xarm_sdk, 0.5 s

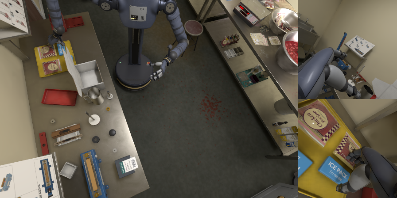R 201 -669 922, -26 1 -96, 32 -94 -9, 77, tips 15 1 125, 21 93 126, 4 93 125, -12 94 122, -27 95 107. L 560 77 1169, 20 -97 -17, -94 -15 -29, 96, tips 15 12 123, 21 -106 124, 4 -106 125, -13 -107 122, -28 -104 102. Base. Camera 1080 -51 2062, -33 12 -94, 4 99 11
right.set_servo_cartesian([201.0, -668.7, 921.5, -174.4, 14.3, 20.3])
right.set_gripper_position(684)
right.move_thumb(15.1, 0.6, 124.7)
right.move_index(21.0, 92.7, 125.6)
right.move_middle(4.0, 93.0, 125.3)
right.move_ring(-12.4, 94.2, 121.7)
right.move_little(-27.4, 95.1, 107.0)
left.set_servo_cartesian([560.1, 76.7, 1169.4, -119.7, -70.4, -139.9])
left.set_gripper_position(850)
left.move_thumb(15.0, 12.0, 123.1)
left.move_index(21.1, -105.6, 124.2)
left.move_middle(4.0, -106.2, 125.3)
left.move_ring(-12.6, -106.9, 121.5)
left.move_little(-28.1, -104.4, 102.2)
base.move(0.0, 0.0, 0.0)

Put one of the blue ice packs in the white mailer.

right.set_servo_cartesian([200.9, -665.4, 919.3, -182.1, 19.8, 18.1])
right.set_gripper_position(682)
right.move_thumb(15.2, 0.5, 124.8)
right.move_index(21.0, 92.9, 125.1)
right.move_middle(4.0, 92.9, 125.3)
right.move_little(-27.2, 95.0, 107.2)
left.set_servo_cartesian([559.7, 76.8, 1169.5, -119.6, -70.4, -140.0])
